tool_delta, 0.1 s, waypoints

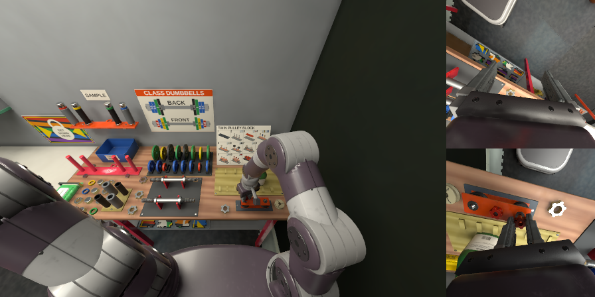R 113 695 358, 0 100 0, -91 0 -40, 24. L -402 632 142, 1 100 0, -91 0 -42, 94. Base. Camera 1535, 0 70 71, 100 0 0

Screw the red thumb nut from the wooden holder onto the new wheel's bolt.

R502499504500500498476 L499500500500500500500 B500500500
